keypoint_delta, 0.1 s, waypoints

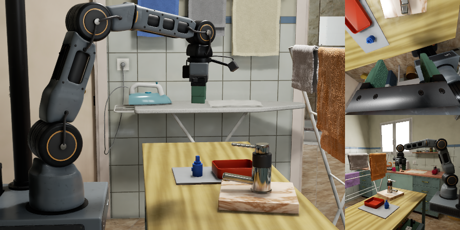R 77 190 1471, -1 100 1, -10 1 -100, 72. Base. Camera 493, 0 16 99, 100 0 0

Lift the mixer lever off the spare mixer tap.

R525518491504499499501499500 B500500500
